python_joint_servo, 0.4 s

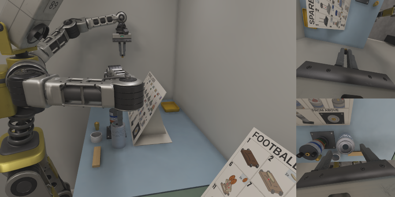R joints 89 40 -91 121 -91 89 89, 357 -118 1006, 0 0 -100, -14 -99 0, 86. L joints 127 25 -123 50 -56 101 -91, 549 262 1233, 0 0 -100, -94 33 0, 10. Torso joints 468. Base. Camera 87 -863 1397, 47 81 -35, 87 -50 1
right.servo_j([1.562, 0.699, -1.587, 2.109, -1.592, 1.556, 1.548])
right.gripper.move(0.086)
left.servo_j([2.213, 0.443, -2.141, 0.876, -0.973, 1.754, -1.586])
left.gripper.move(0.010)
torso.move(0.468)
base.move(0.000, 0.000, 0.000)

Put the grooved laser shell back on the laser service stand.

right.servo_j([1.478, 0.694, -1.644, 2.094, -1.704, 1.492, 1.547])
left.gripper.move(0.000)
